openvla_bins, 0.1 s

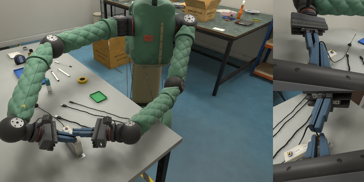R -251 186 766, 74 29 60, 39 53 -75, 7. L -232 159 750, -100 0 4, 3 -57 82, 2. Camera 689, 2 -82 -57

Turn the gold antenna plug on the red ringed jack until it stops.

128 127 129 128 138 135 1 128 128 128 128 128 128 7
